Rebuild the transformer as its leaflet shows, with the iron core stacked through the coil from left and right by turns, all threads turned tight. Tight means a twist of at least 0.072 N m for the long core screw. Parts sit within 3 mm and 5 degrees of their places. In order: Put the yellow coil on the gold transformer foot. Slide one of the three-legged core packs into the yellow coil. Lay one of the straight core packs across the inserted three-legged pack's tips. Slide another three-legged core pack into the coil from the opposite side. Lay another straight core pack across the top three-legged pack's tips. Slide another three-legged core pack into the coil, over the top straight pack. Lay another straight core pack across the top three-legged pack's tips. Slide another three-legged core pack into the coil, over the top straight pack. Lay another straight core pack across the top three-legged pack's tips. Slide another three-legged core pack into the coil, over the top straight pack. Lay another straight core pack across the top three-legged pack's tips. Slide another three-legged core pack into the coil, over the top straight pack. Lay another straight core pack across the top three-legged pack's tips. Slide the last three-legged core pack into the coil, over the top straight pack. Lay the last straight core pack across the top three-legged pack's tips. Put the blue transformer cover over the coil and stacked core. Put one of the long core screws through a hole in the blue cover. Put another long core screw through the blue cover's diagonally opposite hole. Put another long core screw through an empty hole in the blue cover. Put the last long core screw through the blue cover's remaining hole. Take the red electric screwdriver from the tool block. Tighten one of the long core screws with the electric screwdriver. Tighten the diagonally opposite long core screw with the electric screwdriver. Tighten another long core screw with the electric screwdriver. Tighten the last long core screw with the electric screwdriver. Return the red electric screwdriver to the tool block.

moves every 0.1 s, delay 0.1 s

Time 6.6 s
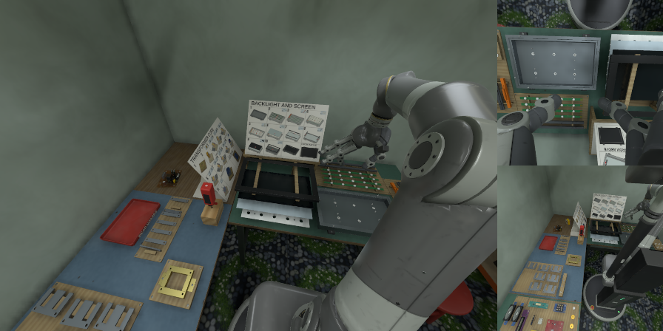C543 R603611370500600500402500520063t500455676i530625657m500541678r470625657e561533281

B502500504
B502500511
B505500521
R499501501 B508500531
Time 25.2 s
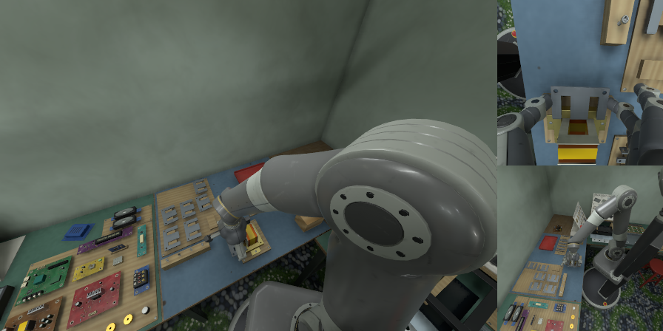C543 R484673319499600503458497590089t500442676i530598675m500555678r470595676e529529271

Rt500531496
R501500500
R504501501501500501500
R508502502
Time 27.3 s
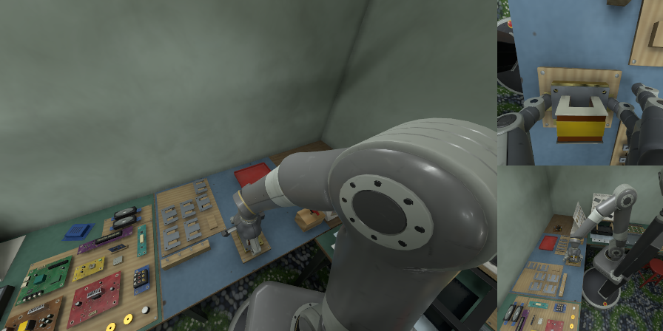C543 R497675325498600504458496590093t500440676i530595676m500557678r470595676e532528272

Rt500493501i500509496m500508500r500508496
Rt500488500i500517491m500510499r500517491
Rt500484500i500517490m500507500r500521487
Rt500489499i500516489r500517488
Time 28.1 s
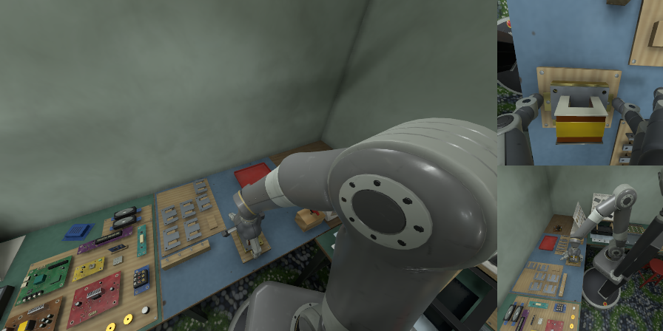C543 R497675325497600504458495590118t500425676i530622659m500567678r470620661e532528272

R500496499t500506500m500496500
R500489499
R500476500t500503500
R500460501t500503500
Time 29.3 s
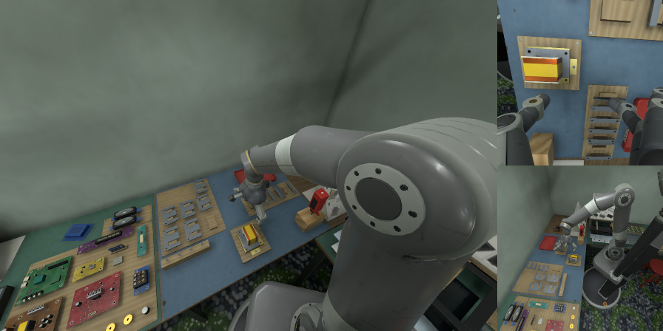C543 R503659353498600502458498591103t500435676i530621660m500561678r470623658e534531282

R511524546
R510520539501500500500
R507515529r500503497
R504510519i500503497
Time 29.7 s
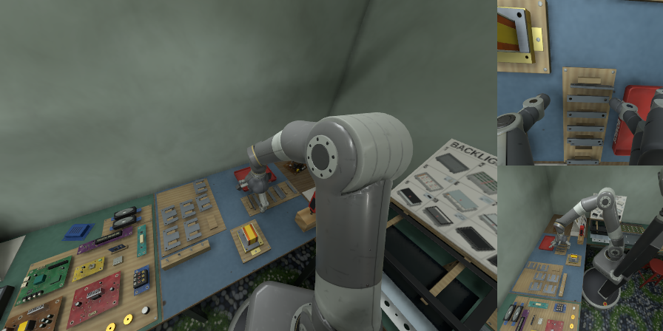C543 R508669372499600501458498591103t500435676i530623659m500562678r470622660e534539299

R503505510
hold
hold
hold
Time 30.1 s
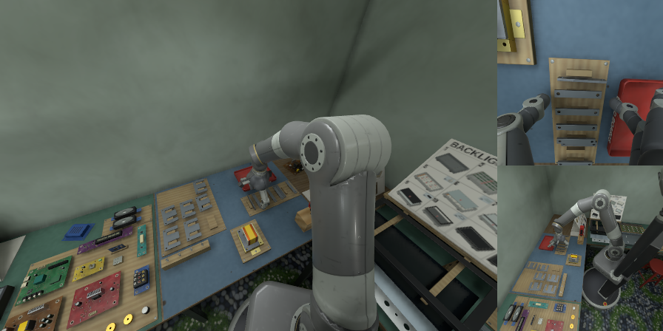C543 R509671376499600502458498591103t500435676i530622659m500562678r470622659e534540301

R499508500
R499516499
R500517499500500499500
R500514499
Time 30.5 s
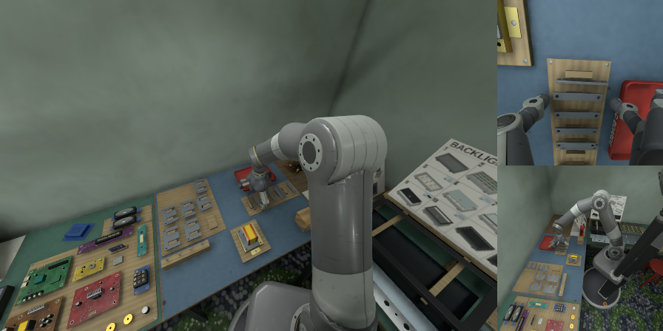C543 R509675376499600502458498591103t500435676i530622659m500562678r470622659e533542303

R500508500
hold
hold
R500500499t500504500i500502498m500496500r500503497
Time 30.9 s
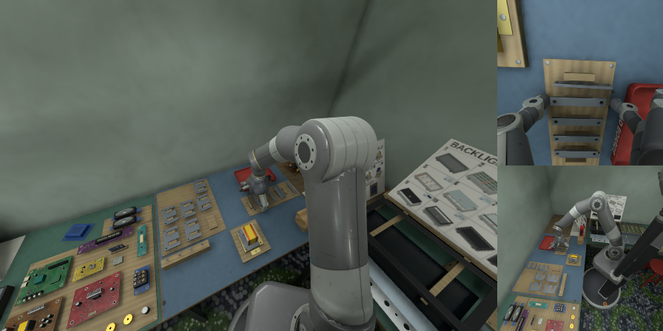C543 R509678376499600502458498591103t500435676i530622659m500562678r470622659e533543304

Rt500507500m500497500
Rt500507500i500501499m500489500r500501499
Rt500517499i500499501m500475498r500499501
Rt500526498i500496504m500460494r500495504
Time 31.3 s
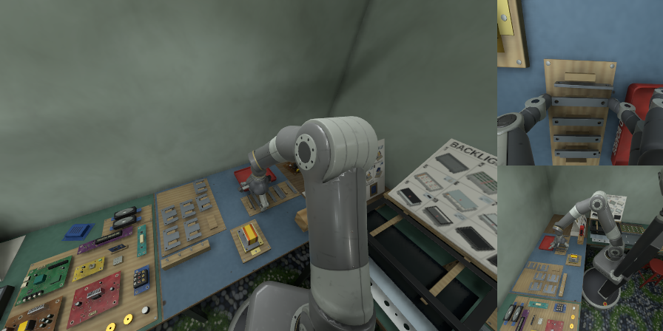C543 R509678375499600502458498591091t500440676i530620661m500555678r470620661e533543304

Rt500529497i500493506m500459492r500493506
Rt500532496i500492506m500457491r500492506
R500499500i500492506m500458491r500492506
R500496499t500529496i500493505m500460492r500493505
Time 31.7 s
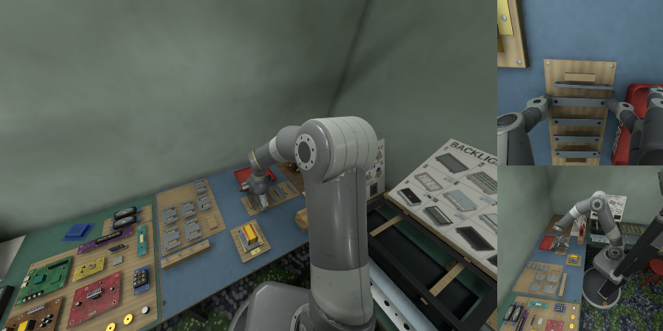C543 R509678376499600502458498591089t500442676i530613667m500554678r470612668e533543304

R500493497t500527497m500462493
R500489488t500526497i500498501m500463493r500499501
R501486478t500525498m500464494
R501486471i500499501m500465494
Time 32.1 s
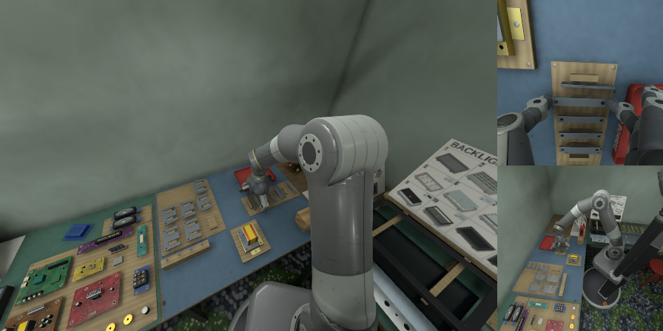C543 R509674370499600503458497591089t500442676i530608670m500554678r470608670e533539298

R501487469t500524498i500496502
R501489467i500496502m500466495
R501489465i500498501r500501499
R501489463i500496502
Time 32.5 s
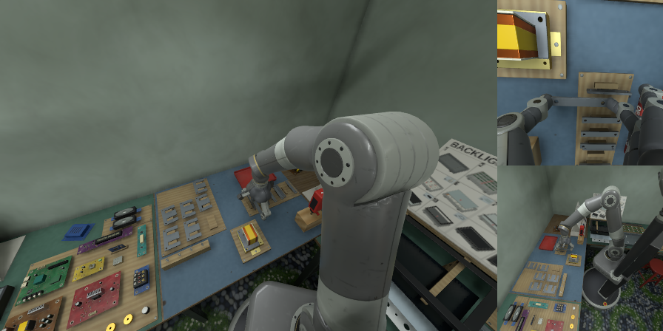C543 R509668355499600503458497591089t500442676i530604672m500555678r470606671e535532285

R501489463
R501490465m500465494
R502492467i500497501
R502497469
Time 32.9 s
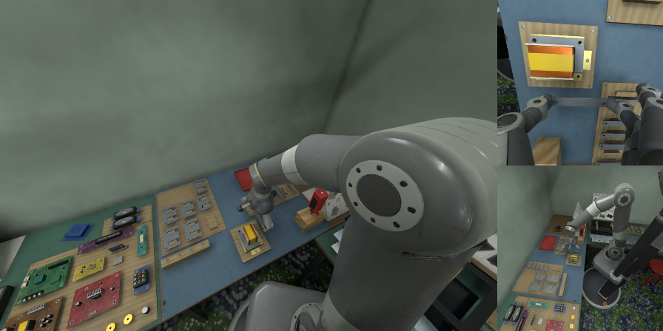C543 R510664339499600503458497591089t500442676i530600674m500555678r470603673e536528270

R501502473i500497501
R500507484i500496502
R500510495
R500507500
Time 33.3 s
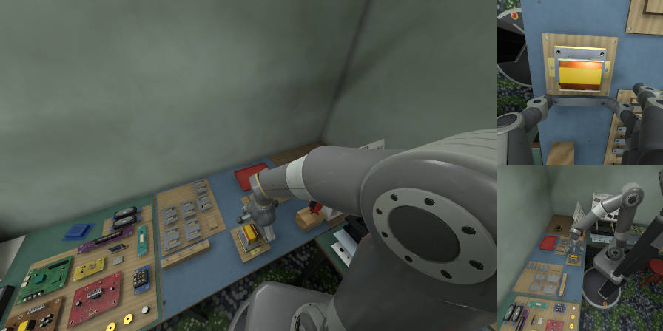C543 R510667332499600503458497591089t500442676i530595676m500555678r470603673e537527266

hold
hold
R500500500t500526497m500462493
Rt500530496m500457491
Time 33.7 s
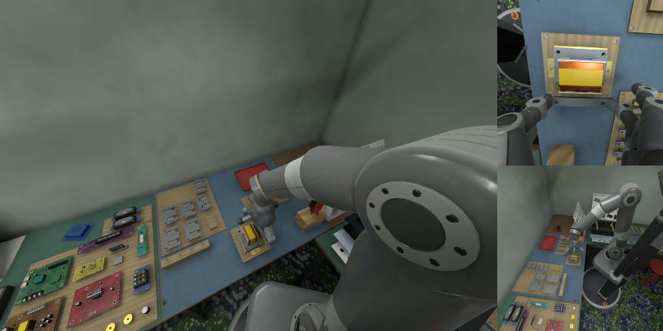C543 R510667332499600502458498591089t500442676i530595677m500555678r470603673e537527267

R498504499t500531496m500456491
R497508498
R496512497
R495514496
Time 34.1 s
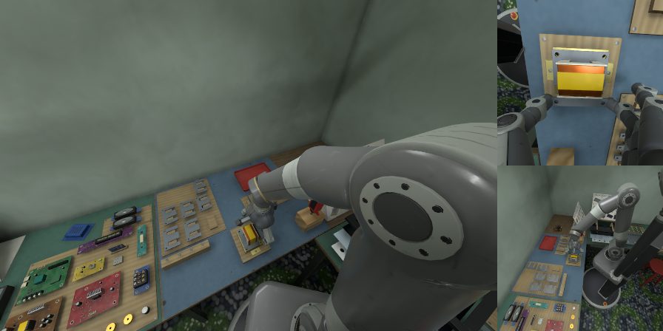C543 R509671331499600502458498591089t500442676i530595677m500555678r470603673e536528270

R495512497
R496508498
R498503498
R498501499
